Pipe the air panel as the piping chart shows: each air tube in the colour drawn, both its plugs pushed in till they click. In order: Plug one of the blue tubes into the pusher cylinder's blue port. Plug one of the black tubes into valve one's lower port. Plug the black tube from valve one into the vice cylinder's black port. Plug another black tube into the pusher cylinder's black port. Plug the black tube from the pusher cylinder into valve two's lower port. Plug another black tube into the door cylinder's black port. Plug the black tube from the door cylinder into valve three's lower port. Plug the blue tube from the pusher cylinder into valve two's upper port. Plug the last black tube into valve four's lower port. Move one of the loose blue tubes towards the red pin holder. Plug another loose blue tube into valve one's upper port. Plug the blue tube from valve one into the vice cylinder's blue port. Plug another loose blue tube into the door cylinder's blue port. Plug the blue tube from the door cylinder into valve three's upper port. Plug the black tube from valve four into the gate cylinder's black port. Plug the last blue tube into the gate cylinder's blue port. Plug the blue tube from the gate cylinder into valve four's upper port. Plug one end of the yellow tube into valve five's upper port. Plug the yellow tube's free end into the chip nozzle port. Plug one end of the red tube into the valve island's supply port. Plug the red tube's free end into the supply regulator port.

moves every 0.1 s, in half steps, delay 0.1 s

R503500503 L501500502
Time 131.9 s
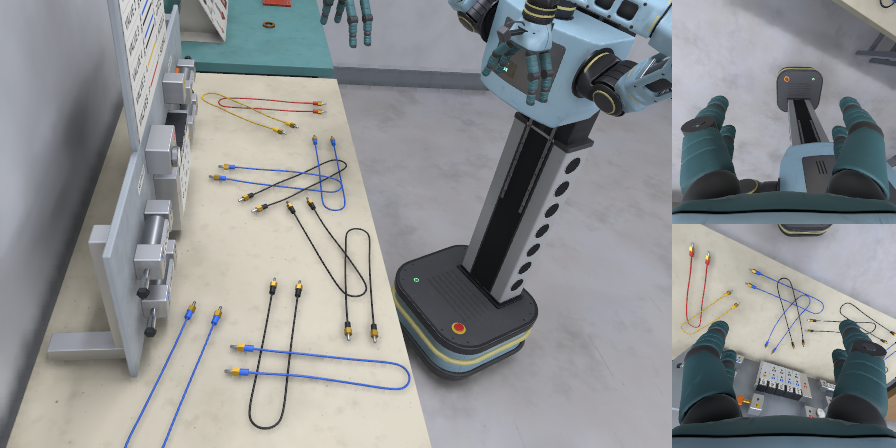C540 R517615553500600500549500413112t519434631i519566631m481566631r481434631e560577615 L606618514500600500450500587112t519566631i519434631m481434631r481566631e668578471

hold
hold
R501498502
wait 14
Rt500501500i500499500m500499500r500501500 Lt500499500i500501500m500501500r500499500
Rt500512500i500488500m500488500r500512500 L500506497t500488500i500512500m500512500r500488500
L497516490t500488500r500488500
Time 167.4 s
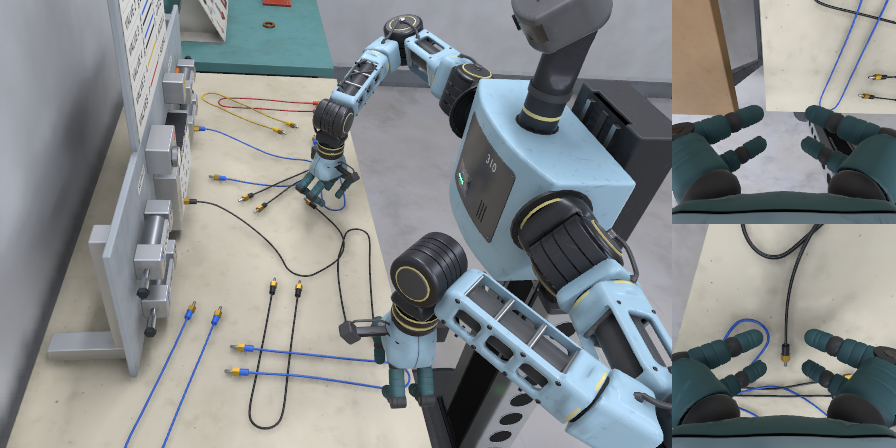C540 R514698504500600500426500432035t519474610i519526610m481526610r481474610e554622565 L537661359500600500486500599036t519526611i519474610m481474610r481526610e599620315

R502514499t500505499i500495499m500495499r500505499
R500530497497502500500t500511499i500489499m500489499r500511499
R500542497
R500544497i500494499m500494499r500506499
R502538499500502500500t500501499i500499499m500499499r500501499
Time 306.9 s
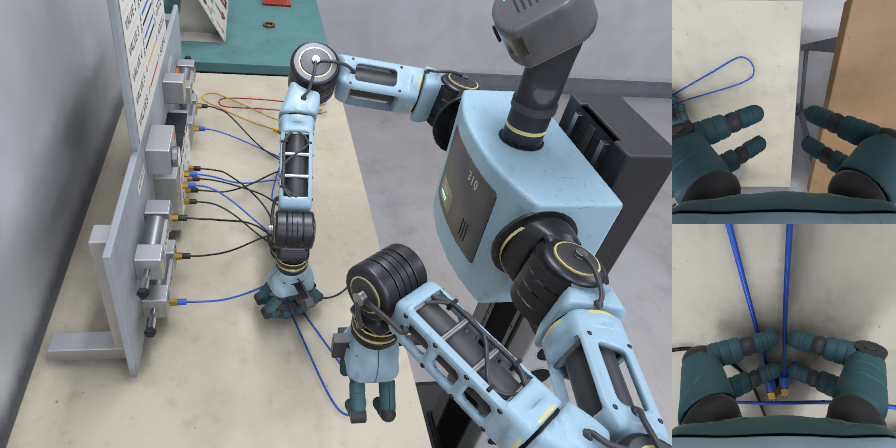C540 R498711428500600500410500456008t519488608i519512608m481512608r481488608e502614492 L525662354500600500512500401035t519526610i519474610m481474611r481526610e581618303

Ri500502501
Rm500502501
Ri500502502r500498502
Rt500504501i500496501m500496501r500504501
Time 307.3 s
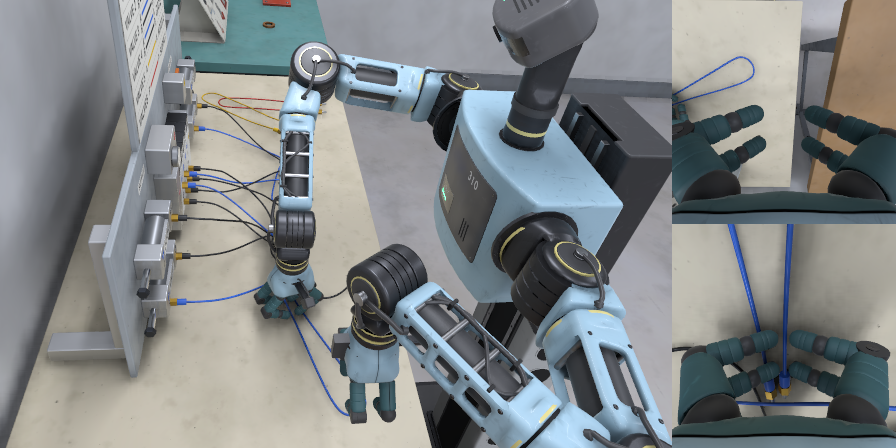C540 R498711429500600500410500456009t519487608i519513608m481513608r481488608e502614492 L525662354500600500512500401035t519526610i519474610m481474611r481526610e581618303

R500504503
Rt500505500i500496500r500505500
R500506503t500505500i500495500m500495500r500505500
Rt500505500m500495500r500505500
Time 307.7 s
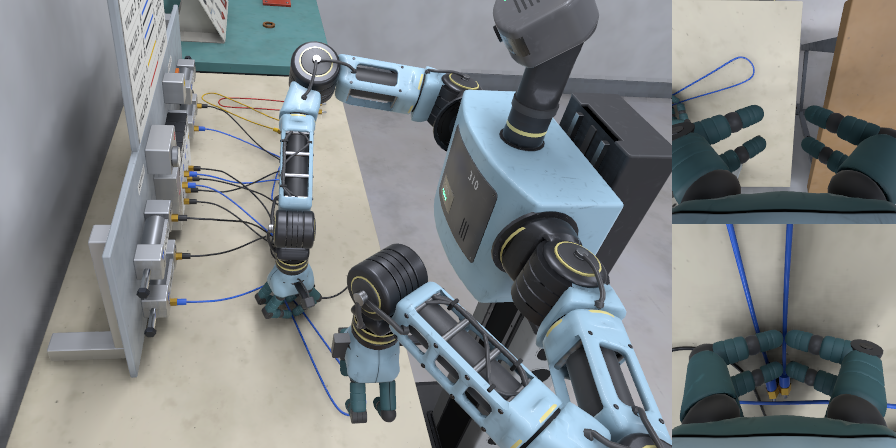C540 R498711429500600500410500456000t519493609i519508608m481509609r481492609e502614492 L525662354500600500512500401035t519526610i519474610m481474611r481526610e581618303

Rt500504501i500496501
Rt500505500i500495500m500501500r500499500
Rt500503497i500495496m500495496r500505496
Rt500509492i500486488m500486488r500514488
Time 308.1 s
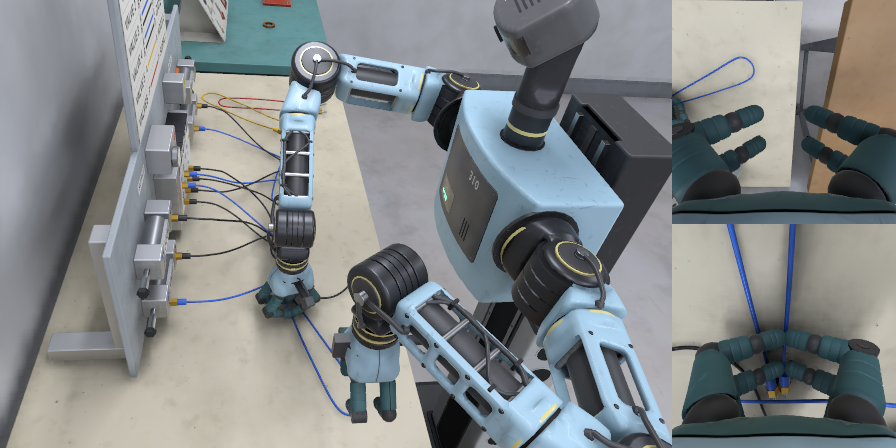C540 R498711429500600500410500456000t519495610i519508610m481508609r481492609e502614493 L525662354500600500512500401035t519526610i519474610m481474611r481526610e581618303

R501508504500500500500t500513487i500479480m500479480r500521480
Rt500514487i500479479m500479479r500521479
R503504503
Rm500481480r500519480
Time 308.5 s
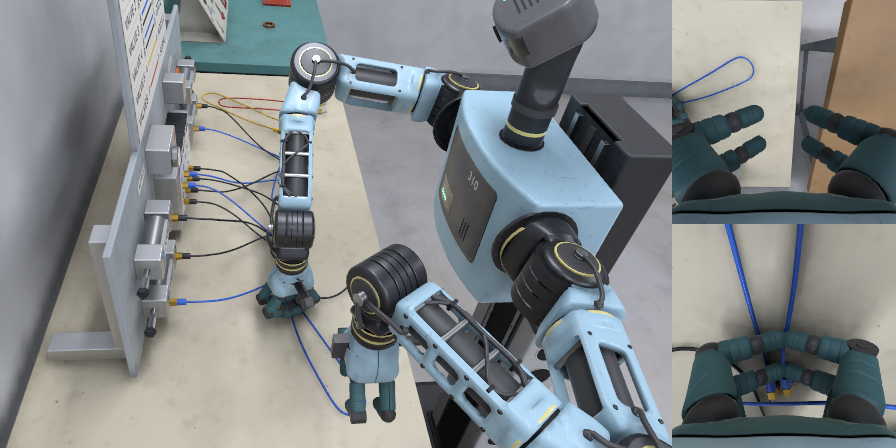C540 R498712429500600500410500456000t519495608i519506608m481505608r481495608e502614493 L525662354500600500512500401035t519526610i519474610m481474611r481526610e581618303

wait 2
R503502503
R504500502
R506496498
R510488490
R517468473
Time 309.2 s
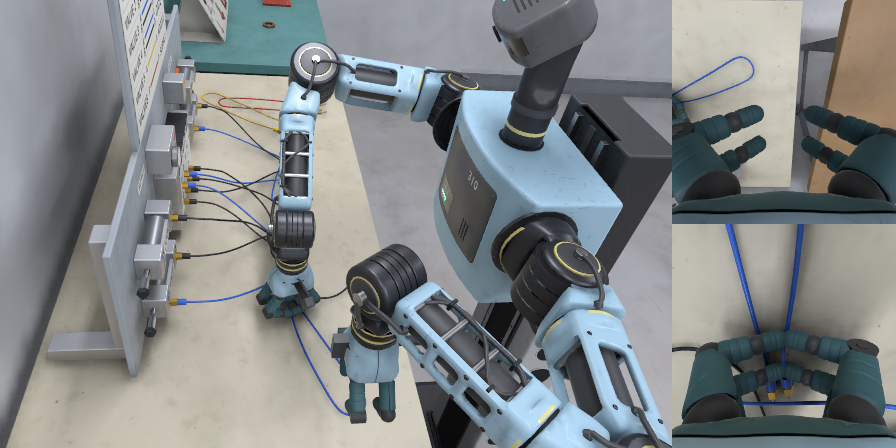C540 R498711428500600500410500456000t519495608i519506608m481505608r481495608e502614492 L525662354500600500512500401035t519526610i519474610m481474611r481526610e581618303

R521446462500498500500
R514412466501490502500
R499388480501478502500e510444502
R478380492504454502500e512442511
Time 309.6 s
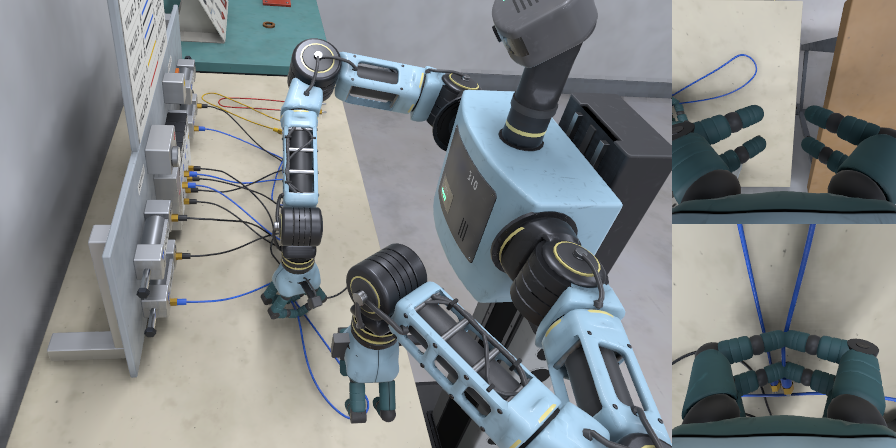C540 R501701423500600500412500453000t519495608i519506608m481505608r481495608e503608490 L525662354500600500512500401035t519526610i519474610m481474611r481526610e581618303

R463390499505430503500e512454511
R450404499508412507500e509468508
R445416498506404508500e508474504
R442424498506400508500
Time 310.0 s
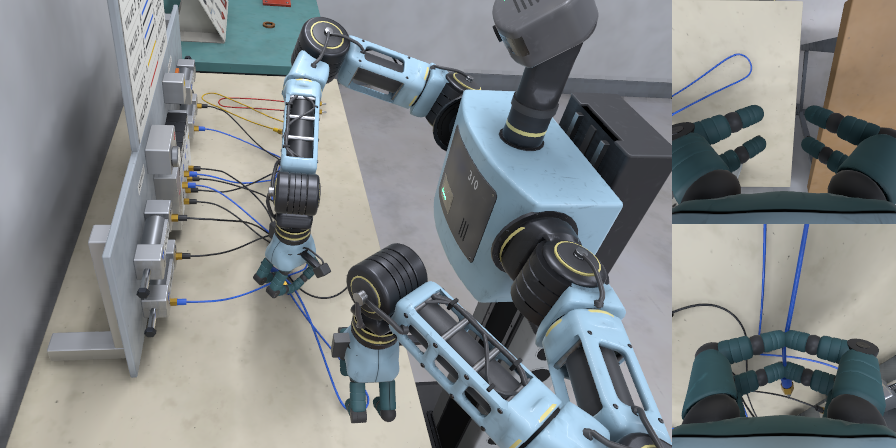C540 R494682422496600502438499422000t519496608i519506608m481505608r481495608e505601492 L525662354500600500512500401035t519526610i519474610m481474611r481526610e581618303

R439432498505400509500
R429448498503404510500
R418468497502412509500
R411498494501440507500
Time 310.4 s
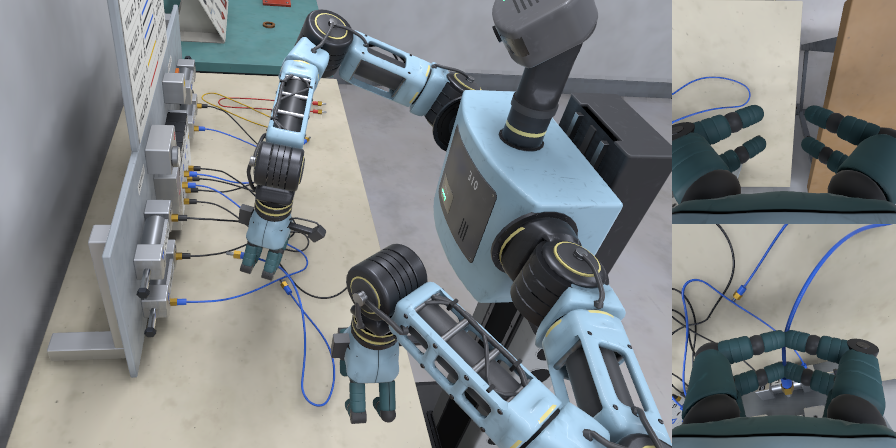C540 R483671421490600500492500400000t519496608i519506608m481505608r481495608e505600494 L525662354500600500512500401035t519526610i519474610m481474611r481526610e581618303

R415522494e490530475
R433528493e492526471
R453520496e494516474
R476510499
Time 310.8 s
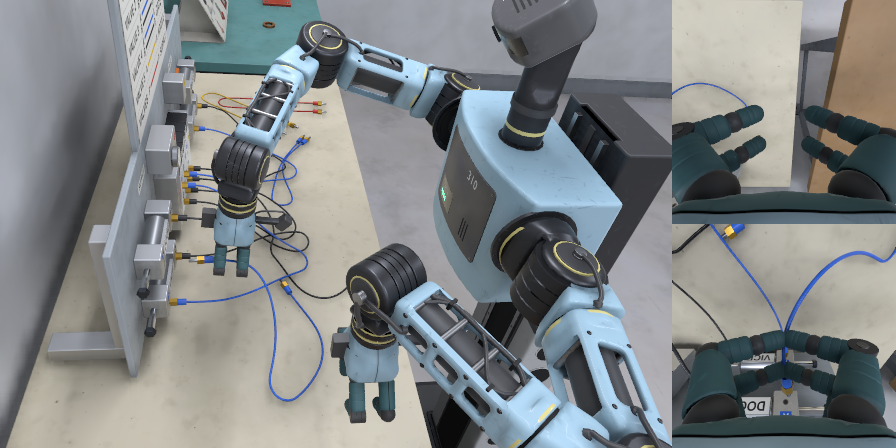C540 R470673419489599499512500401000t519496608i519506608m481505608r481495608e504604490 L525662354500600500512500401035t519526610i519474610m481474611r481526610e581618303

hold
hold
hold
hold
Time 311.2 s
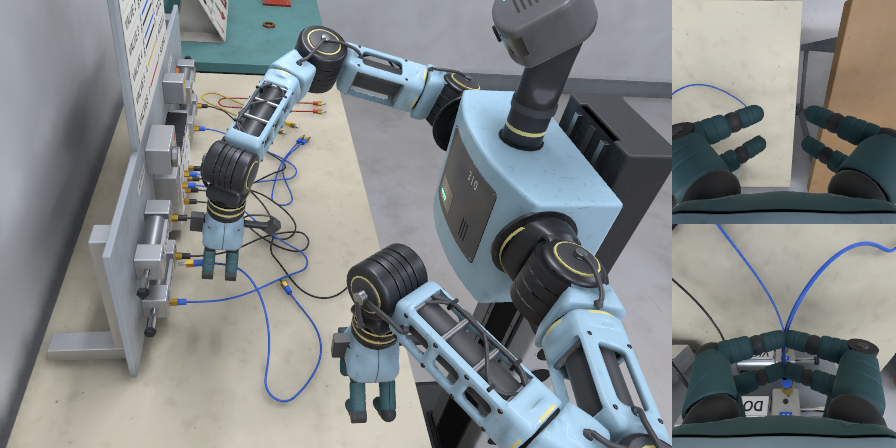C540 R466675419488599499512500401000t519496608i519506608m481505608r481495608e503605489 L525662354500600500512500401035t519526610i519474610m481474611r481526610e581618303

R493500503500504500500
R485500504500506497500
R478500502
R477500500
R479500499
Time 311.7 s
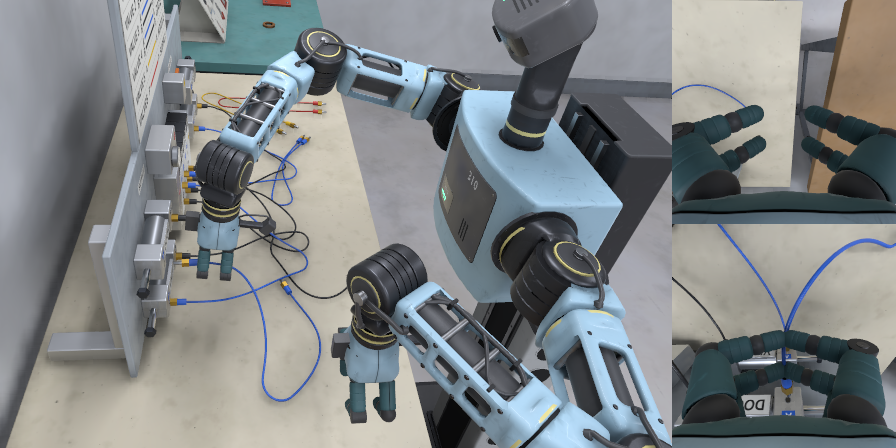C540 R464675419489599499509500400000t519496608i519506608m481505608r481495608e503607487 L525662354500600500512500401035t519526610i519474610m481474611r481526610e581618303

R482498499
R483498498
R485498497
hold
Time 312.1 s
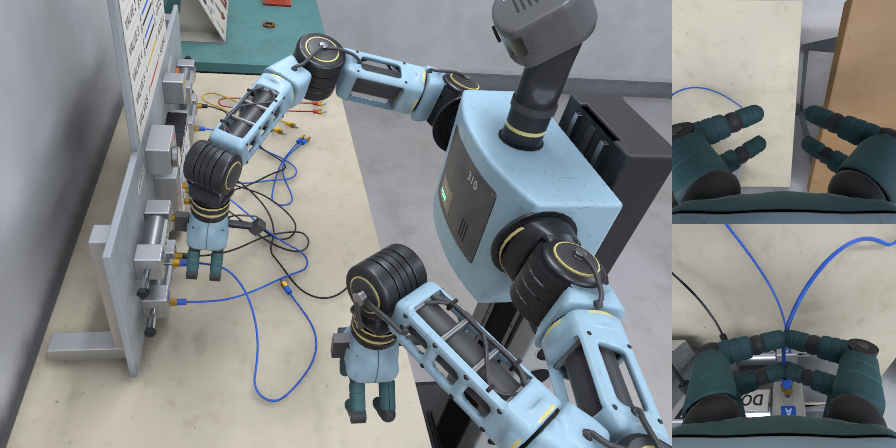C540 R460675418490599499509500400000t519496608i519506608m481505608r481495608e503608485 L525662354500600500512500401035t519526610i519474610m481474611r481526610e581618303

hold
hold
hold
R490500500
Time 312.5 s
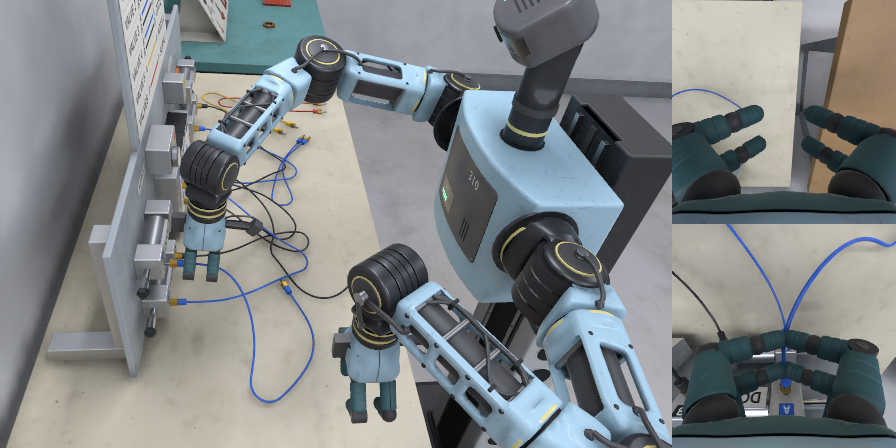C540 R459675418489599499509500400000t519496608i519506608m481505608r481495608e503608484 L525661354500600500512500401035t519526610i519474610m481474611r481526610e581618303

R482500499498502501500
R477498500
R477498500
R476498502
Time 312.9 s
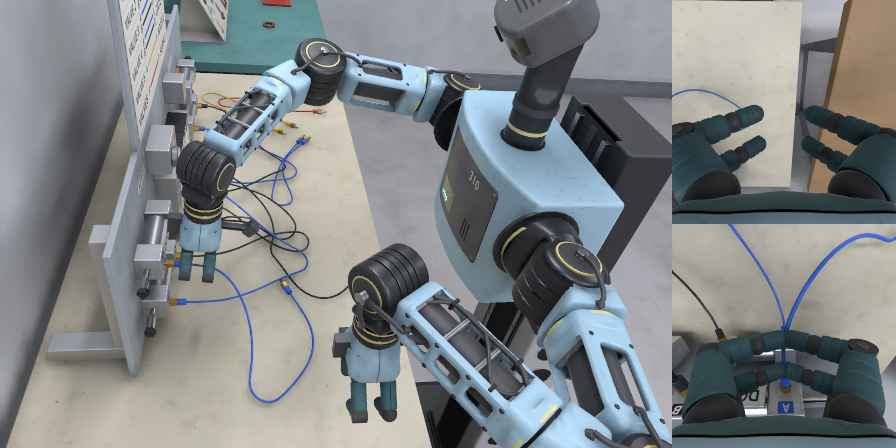C540 R457675417488599499509500400000t519496608i519506608m481505608r481495608e503609483 L526661354500600500512500401035t519526610i519474610m481474611r481526610e581618303

R477500500
R481500502
R484500503
R493500503
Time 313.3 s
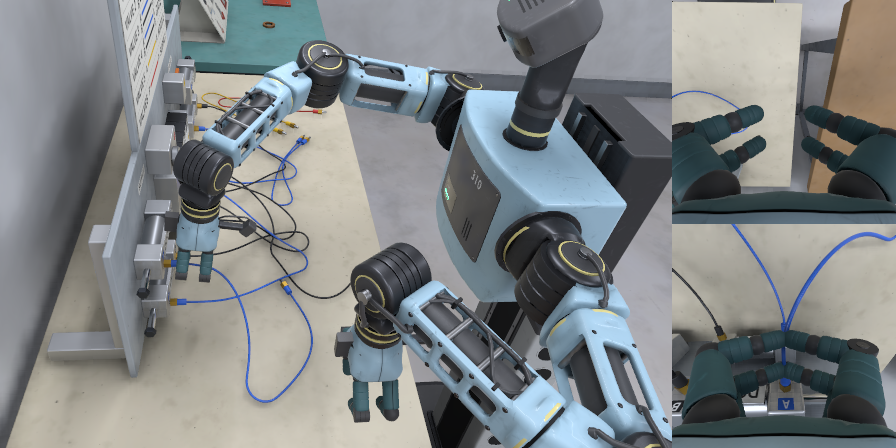C540 R457675417488599499509500400000t519495608i519506608m481505608r481495608e503610482 L526661354500600500512500401035t519526610i519474610m481474611r481526610e580618303

R501500504
R509500505
R517500505500500497500
R517498505e501492504
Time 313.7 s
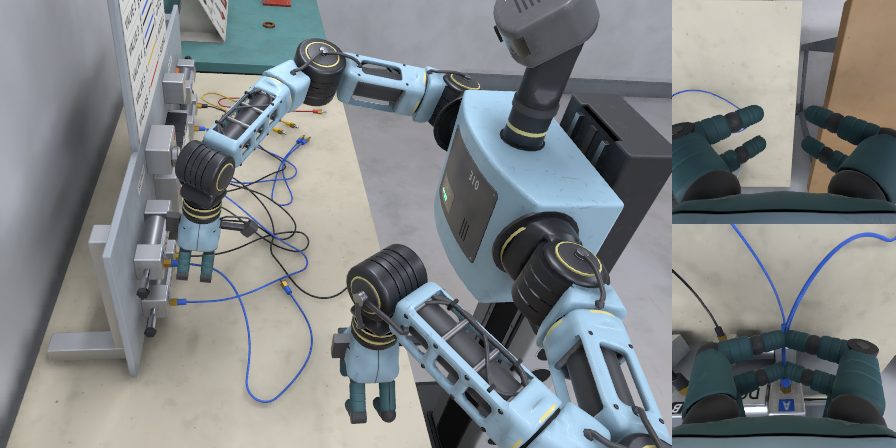C540 R457675418488599499508500400000t519496608i519506608m481505608r481495608e503609484 L525662354500600500512500401035t519526610i519474610m481474611r481526610e580618303

Re502490499
Rt500512489i500481483m500483483r500518483
Rt500513487i500480480m500481480r500519480
hold
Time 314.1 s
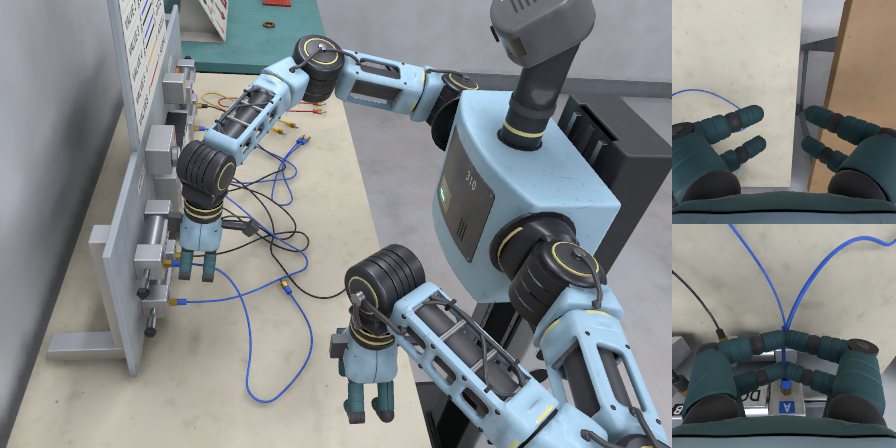C540 R458675418489599499508500400000t519495608i519506608m481505608r481495608e503607484 L525662354500600500512500401035t519526610i519474610m481474611r481526610e581618303

Rt500513488m500482481
R504498502t500506493i500488488m500489488r500511488
R501498502500500500500t500491500i500505499m500506499r500494499
R504488502t500482502i500518502m500519502r500481502
R512476503t500482503i500521503m500521503r500478503
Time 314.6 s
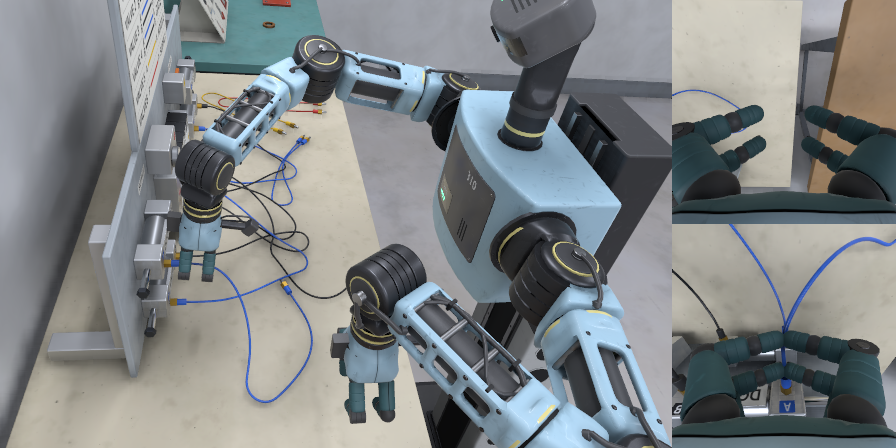C540 R458675418490599499508500400007t519487608i519511607m481511608r481489608e503607484 L525662354500600500512500401035t519526610i519474610m481474611r481526610e581618303

R530460509500500500500t500486502i500516503m500518503
R552450517501500494500t500494501m500508501r500492501
R585452529501502492500m500502500r500498500
R614460540500506487500i500501500e513464567
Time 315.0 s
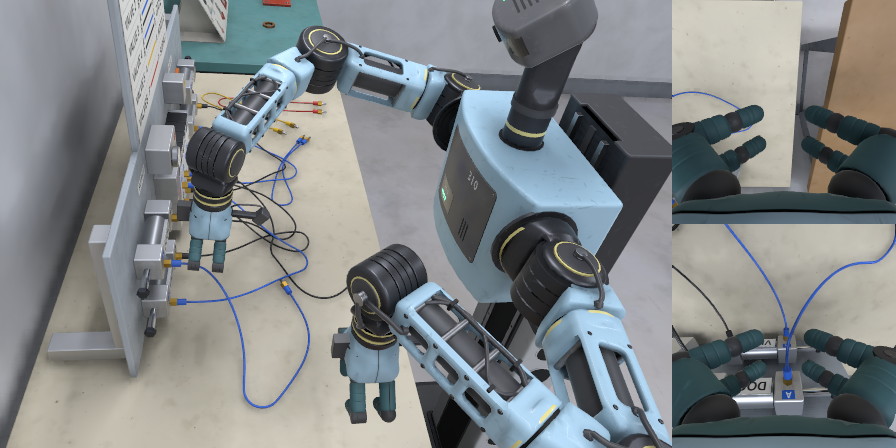C540 R466667420491600499508500400035t519474610i519526610m481526610r481474610e504603489 L525662354500600500512500401035t519526610i519474610m481474611r481526610e581618303

R630480547500522484500e515468570
R631498549500544484500e516476564
R613520542500570487500e514484550
R591538537500590490500
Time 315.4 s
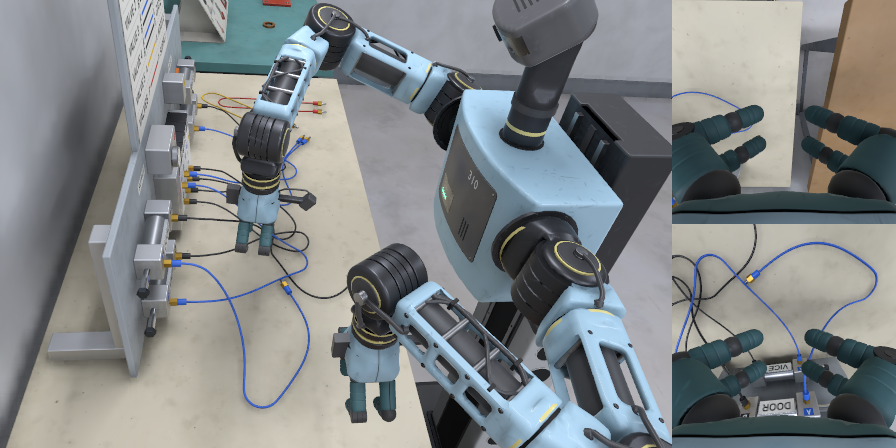C540 R487666427497600500486499401036t519474610i519526610m481526610r481474610e507598501 L525661354500600500512500401035t519526610i519474610m481474611r481526610e581618303

R571552531499602493500
R560562526499604496500
R552580523500596497500e497510503
R542598520502582499500e491520492
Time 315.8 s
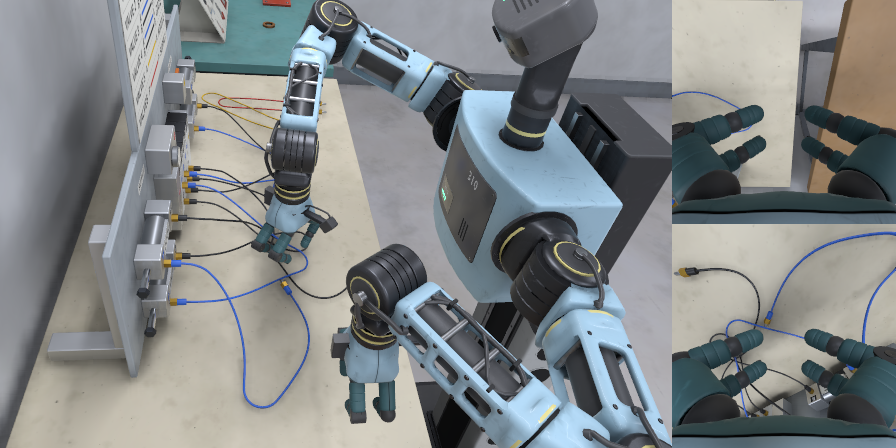C540 R498676432500600500433500426036t519474610i519526610m481526610r481474610e507598505 L525662354500600500512500401035t519526610i519474610m481474611r481526610e581618303

R528606513502554499500e485532481
R515602506e482544478
R507580505499508498500e486536483
R503556503
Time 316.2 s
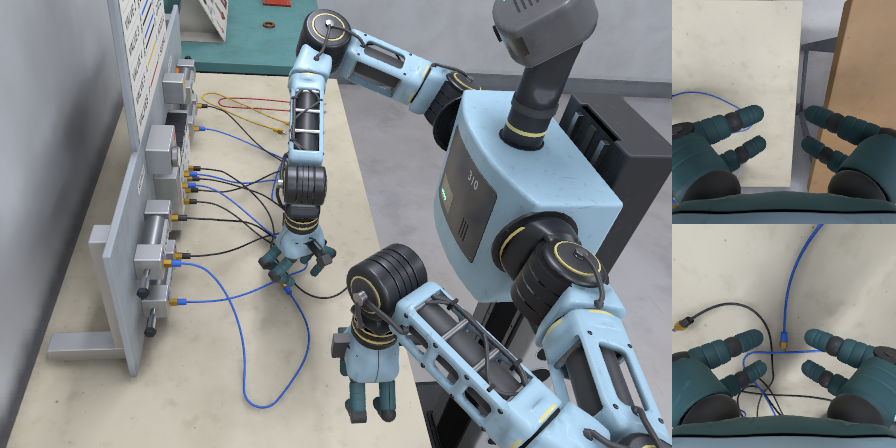C540 R501694433501600501417501444036t519474610i519526610m481526610r481474610e505604501 L525662354500600500512500401035t519526610i519474610m481474611r481526610e581618303

R503528503498500501500
hold
hold
hold
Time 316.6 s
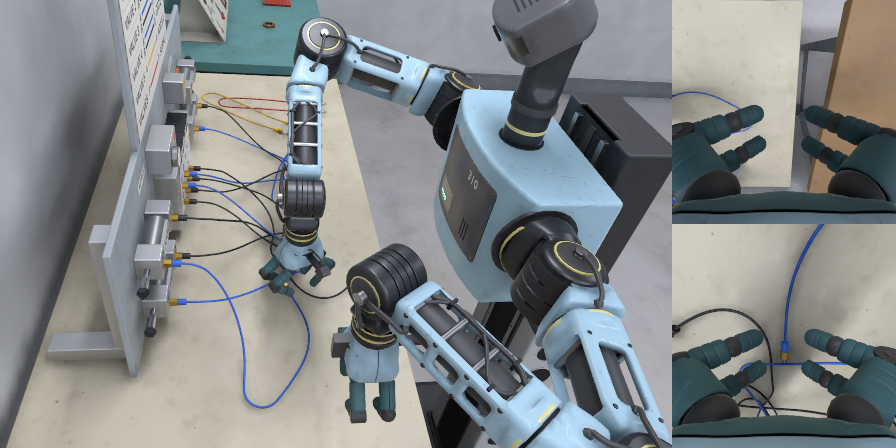C540 R502698433500600500417500444036t519474610i519526610m481526610r481474610e504606500 L525662354500600500512500401035t519526610i519474610m481474611r481526610e581618303

hold
R502516499498504501500t500510499i500489499m500489499r500511499
R502532496498506501500
R503544495498506501500t500506499m500493499r500507499
R503544495500506500500t500505499i500494499m500495499r500506499
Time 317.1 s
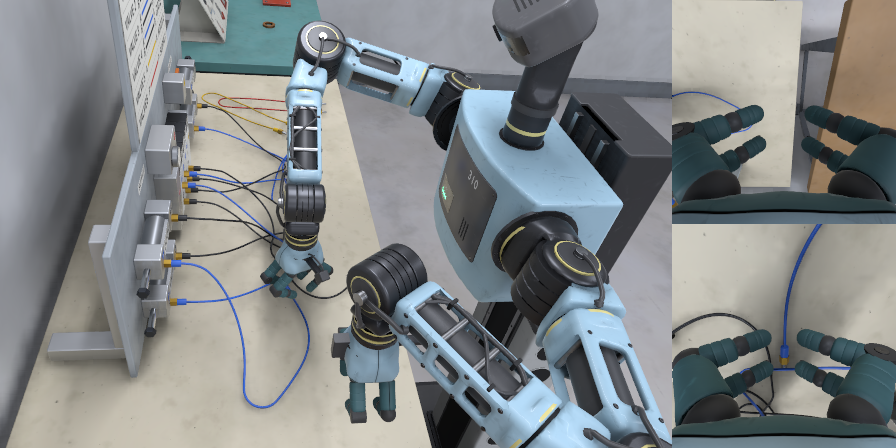C540 R502702433500600500415500447017t519483610i519517609m481517609r481483609e503608499 L525662354500600500512500401035t519526610i519474610m481474611r481526610e581618303

R503538497t500505497i500494496m500494496r500506496
R502530499t500503500i500498500m500497500r500503500
R501524502498502501500t500505497i500492495m500492495r500508495
R501522502t500499501i500501501m500501501r500499501
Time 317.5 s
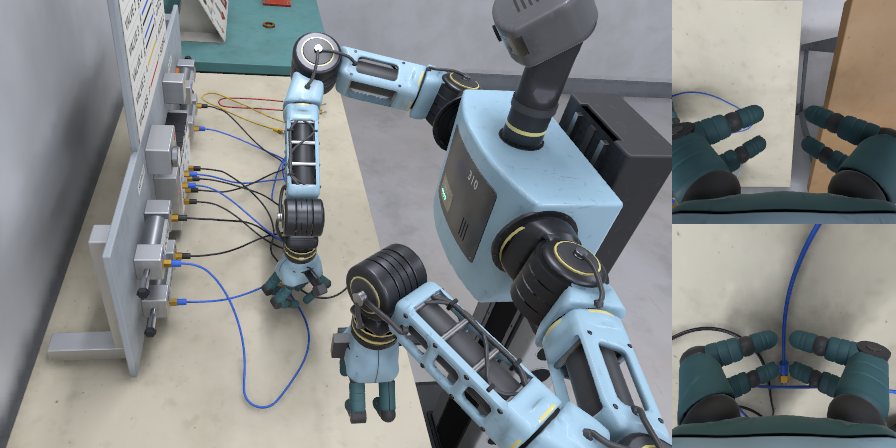C540 R502708432500600500414500448008t519488608i519511607m481512607r481488607e503612497 L525662354500600500512500401035t519526610i519474610m481474611r481526610e581618303

R501520502t500499501i500502502m500502502r500498502
R501518502m500503503
hold
hold
